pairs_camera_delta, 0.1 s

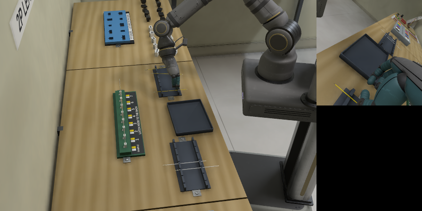R 68 -75 1364, 12 76 64, 14 63 -77, 6, tips 15 26 91, 15 53 92, 5 37 62. Base. Camera 1647, 0 -78 -63

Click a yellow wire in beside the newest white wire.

position x=+0 y=+3 z=+4 rotation rx=-0.5 ry=+0.4 rz=+0.3 thumb thumb_x=+0 thumb_y=+0 thumb_z=+0 index index_x=+0 index_y=+0 index_z=+0 middle middle_x=+0 middle_y=+0 middle_z=+0 | base forward=+0 left=+0 turn_left=+0.0
